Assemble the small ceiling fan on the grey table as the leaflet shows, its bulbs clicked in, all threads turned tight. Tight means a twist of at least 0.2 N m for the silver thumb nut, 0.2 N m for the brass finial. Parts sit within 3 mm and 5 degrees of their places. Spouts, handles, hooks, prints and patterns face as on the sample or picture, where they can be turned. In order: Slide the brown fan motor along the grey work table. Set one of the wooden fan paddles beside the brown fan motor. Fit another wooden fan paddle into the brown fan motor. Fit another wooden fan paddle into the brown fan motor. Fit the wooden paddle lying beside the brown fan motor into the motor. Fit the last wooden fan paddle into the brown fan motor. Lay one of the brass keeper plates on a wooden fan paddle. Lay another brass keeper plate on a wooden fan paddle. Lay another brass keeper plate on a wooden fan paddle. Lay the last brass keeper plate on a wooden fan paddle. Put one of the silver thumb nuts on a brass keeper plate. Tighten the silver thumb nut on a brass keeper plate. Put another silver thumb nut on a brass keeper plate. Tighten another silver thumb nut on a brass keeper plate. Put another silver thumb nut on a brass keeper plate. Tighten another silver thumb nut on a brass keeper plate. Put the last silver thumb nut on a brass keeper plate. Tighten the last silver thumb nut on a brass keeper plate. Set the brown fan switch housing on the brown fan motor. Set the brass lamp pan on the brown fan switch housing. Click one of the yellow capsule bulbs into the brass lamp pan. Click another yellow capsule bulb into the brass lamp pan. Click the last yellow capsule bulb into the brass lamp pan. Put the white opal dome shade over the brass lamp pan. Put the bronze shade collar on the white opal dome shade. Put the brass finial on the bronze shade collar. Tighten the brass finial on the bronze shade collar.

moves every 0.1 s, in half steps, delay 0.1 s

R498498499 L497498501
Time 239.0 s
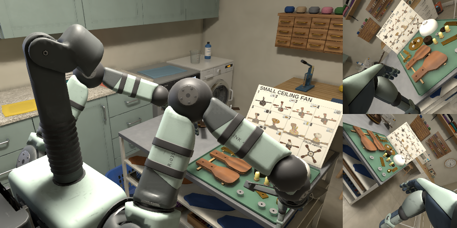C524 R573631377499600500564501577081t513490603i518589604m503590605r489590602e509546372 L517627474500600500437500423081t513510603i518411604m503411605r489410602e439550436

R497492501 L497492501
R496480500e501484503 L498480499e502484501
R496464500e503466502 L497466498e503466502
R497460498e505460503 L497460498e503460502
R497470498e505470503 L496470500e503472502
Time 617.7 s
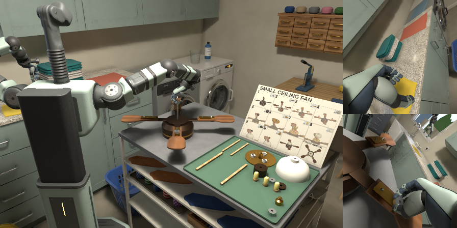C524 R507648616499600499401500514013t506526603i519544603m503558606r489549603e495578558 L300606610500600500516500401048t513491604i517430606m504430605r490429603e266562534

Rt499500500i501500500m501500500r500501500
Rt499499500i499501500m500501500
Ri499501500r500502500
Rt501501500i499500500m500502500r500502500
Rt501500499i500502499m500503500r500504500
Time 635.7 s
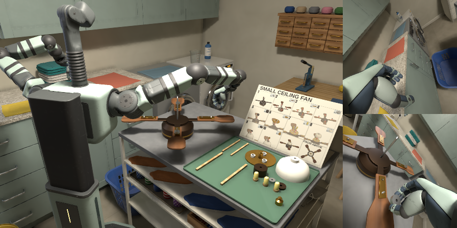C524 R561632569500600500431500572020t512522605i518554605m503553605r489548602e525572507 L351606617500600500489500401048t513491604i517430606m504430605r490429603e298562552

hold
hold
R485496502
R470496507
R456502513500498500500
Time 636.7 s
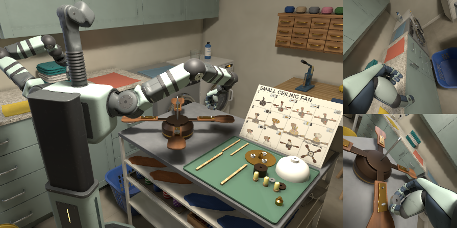C524 R552637572499600500430499572020t512522605i518554605m503553605r489548602e523567507 L351606617500600500489500401048t513491604i517430606m504430605r490429603e298562552

hold
hold
R495514497502500497500
R495532497505500496500
R497538498
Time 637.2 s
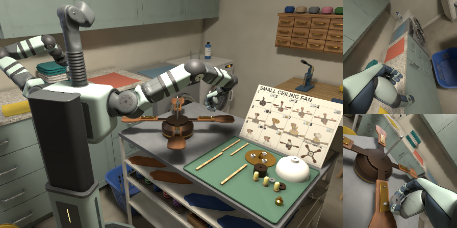C524 R552639571500600501430499572020t512522605i518554605m503553605r489548602e523568507 L351606617500600500489500401048t513491604i517430606m504430605r490429603e298562552

R499534497503500499500
R498526499503500499500
R497520498
R498514496
Rt502512497m500496498
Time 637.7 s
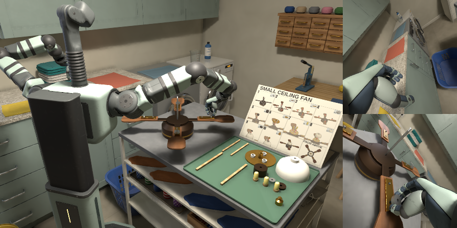C524 R551646572500600503430498571019t511522604i518554605m503553605r489548602e524570508 L351606617500600500489500401048t513491604i517430606m504430605r490429603e298562552

Rt502511497
Ri500495499m500497499
Rt501511497i500494498
R497500498496500500500t500508498i500495499m500498500
R497502498494506498500i500496499
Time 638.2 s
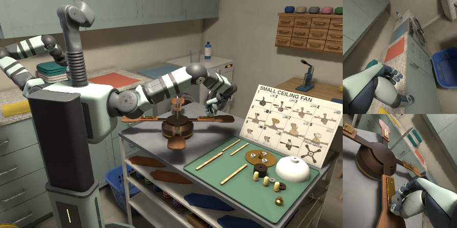C524 R552647571500600503430498572019t513522604i518554605m503552605r489548602e525571508 L352606617500600500489500401048t513491604i517430606m504430605r490429603e298562552

R498502499496542500500t500507498
R498500499499582502500t501507499m501499499
R498500496500602500500
R498500496500606500500e479454454
R498500499500606500500m500498499
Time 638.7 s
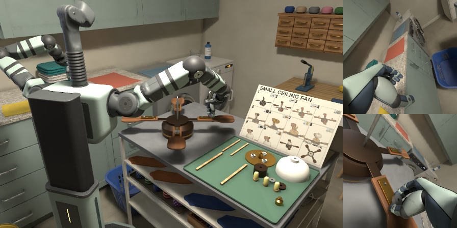C524 R552648571500600500481500598019t512522604i518554605m504553605r489548602e522563502 L351606616500600500489500401048t513491604i517430606m504430605r490429603e298562552

R498500499500606500500t502508498i499495499m500497499
R498498499500604500500
R498498499500606500500t503509498m500497500
R498498499498606499500
R500498500498606499500
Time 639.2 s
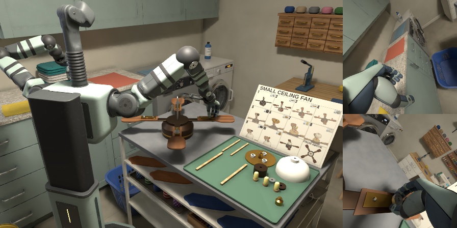C524 R552648571499600500569501573018t511523604i518554606m504553605r489548602e515554502 L351606617500600500489500401048t513491604i517430606m504430605r490429603e298562552

R500498500501606498500
R500498500501606498500
R500498496500608500500t505509498i499494498
R500498496500610500500
R502498497501608498500
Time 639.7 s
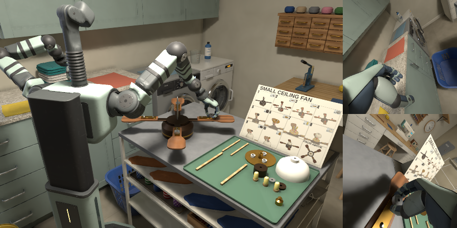C524 R552648571500600499599500486019t510522604i518553605m503554606r489548602e505554527 L351606617500600500489500401048t513491604i517430606m504430605r490429603e298562552

R499496497501600498500t501508499i499496499
R498496499501562498500t501507499i499497499
R498498499500524500500
Rt502508498i499495498
hold
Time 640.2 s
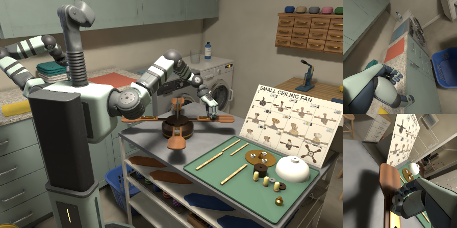C524 R552648571500600499575500434019t508522604i518554605m503554606r489548602e500565543 L352606617500600500489500401048t513491604i517430606m504430605r490429603e298562552

Rt501506499i500496499m500497499
Rt500502500i500499500m500499500
Rt500499500i500501500m500501500
Rr500501500
Rt500499500i500501500m500501500r500502500
R499498497t500499500m500501500
Rt500497500i500503500m500503500r500504500
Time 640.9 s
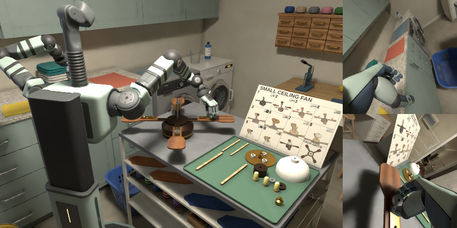C524 R552648571500600499575500434022t508521604i518556606m503556606r489549602e500565544 L351606617500600500489500401048t513491604i517430606m504430605r490429603e298562552

Rt501494500i500507500m500508500r500509500
Rt503495500m500508499r500511500
Rt504497500i499504500m500504500r500510500
hold
Rt502500500m500499500
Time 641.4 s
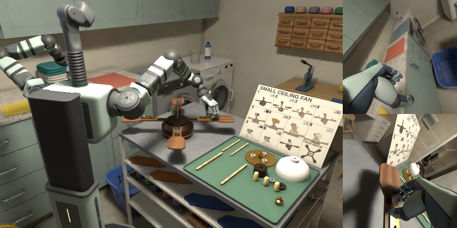C524 R552648571500600499575500434035t511516604i518563606m503563605r489561602e500565544 L351606617500600500489500401048t513491604i517430606m504430605r490429603e298562552

R499498497
R498492496i500499500
R498486496502492501500t501499500i500501500m500501500r500502500
R498488496500456500500t500495500i500505500m500505500r500505500
R499494497500416500500t500495500r500506500
R498498496500396500500t500496500r500504500
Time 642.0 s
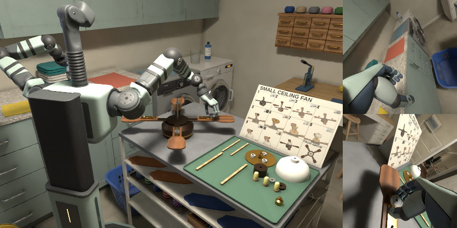C524 R552646571500600499583500444036t513515604i517564606m503564605r489564602e500561540 L351606617500600500489500401048t513491604i517430606m504430605r490429603e298562552

R498500496502392501500e538460403
R498502499502392501500
R500502500500392500500
R501500498500392500500
R499500497500392500500
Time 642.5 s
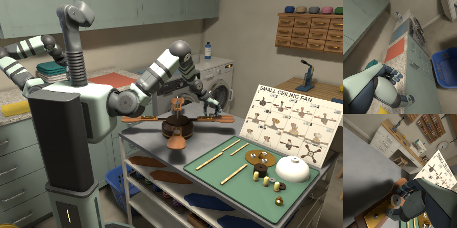C524 R551646571500600500593500537044t512511604i517567606m503567605r489568602e510551514 L351606617500600500489500401048t513491604i517430606m504430605r490429603e298562552

R498500499500390500500
R500498500501390498500e524526458
R500498500501390498500
R498498499501390498500
R498498499500390500500
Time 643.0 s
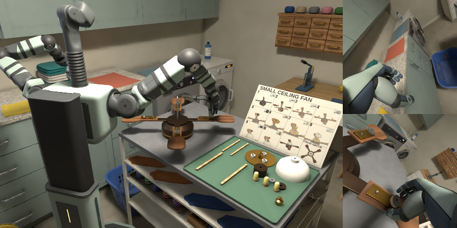C524 R552646571500600500521500598044t512511604i517567606m503567605r489568602e518556498 L351606617500600500489500401048t513491604i517430606m504430605r490429603e298562552

R498498496500390500500t500503500i500498500m500498500r500498500
R497498498500392500500t500505500i500495500m500495500r500495500
R497498498500392500500t500506500i500497500m500499500
R497500498498390499500t500501500m500499500r500499500
R498498496498390499500t501500500i500498500m500499500r500498500
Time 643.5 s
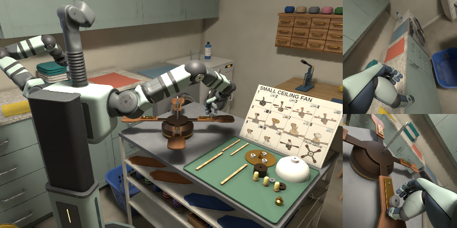C524 R552646572500600501430500571037t512515604i517564606m503564605r489564602e524571509 L352606617500600500489500401048t513491604i517430606m504430605r490429603e298562552

R498498496498392499500t500504499i500496499m500497499r500499500
R497498493497400501500t500501500i500498500m500498500
R496498495497436501500t500502500i500498500
R495498497499476502500t500499500i500501500
hold
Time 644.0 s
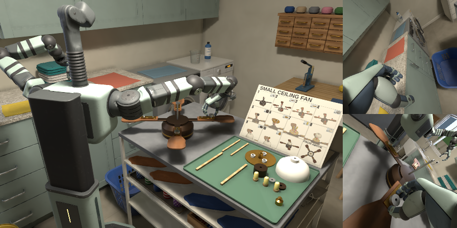C524 R552647571500600500400500493033t513517604i517561605m503563605r489563602e523590527 L352606617500600500489500401048t513491604i517430606m504430605r490429603e298562552

Rt500501500i500498500m500498500r500498500
Rt500504500i500495500m500495500r500495500
Rm500495500r500495500
Rt500504500i500495500m500495500r500495500
Rt500499500i500495500m500495500r500495500
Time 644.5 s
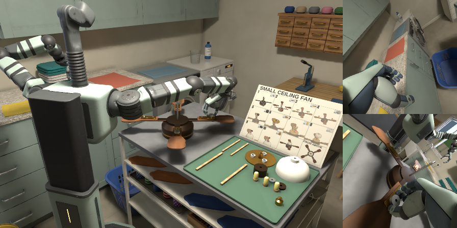C524 R552646571499600500400499491027t513519604i517558605m503559605r489559602e523591527 L352606617500600500489500401048t513491604i517430606m504430605r490429603e298562552

Ri500495500m500495500r500495500
Ri501500500m500495500r500495500
Rm500495500r500495500
Ri500501500m500495500r500495500
Rt500502500i500498499m500499499r500496500
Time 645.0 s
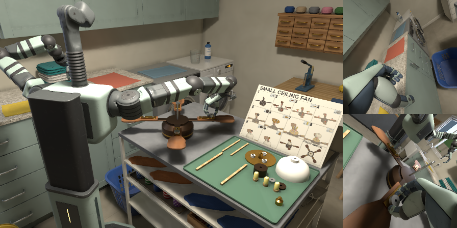C524 R552646571500600500400500491023t513518604i518555606m503552606r489552602e523591527 L351606617500600500489500401048t513491604i517430606m504430605r490429603e298562552

Rt500505500i499496499m500499499r500497500
hold
R499498497500506500500m500498499
R499498497501544498500t500504499i500496499m500497499r500499500
R497498498501584498500t501505499i500495499e515434436
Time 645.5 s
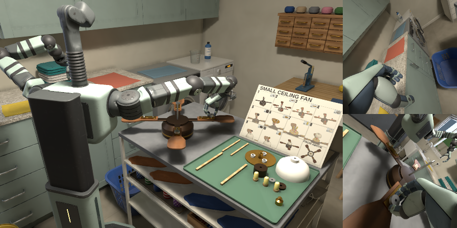C524 R552646571500600500400500496021t512520605i517555605m503552606r489547602e523591527 L351606617500600500489500401048t513491604i517430606m504430605r490429603e298562552

R498498496502606501500
R498500496502610501500t501506499
R497500498502610501500t501507499i500495499
R497498498500610500500t502508498m501497499e479420439
R497498498500608500500t503509498
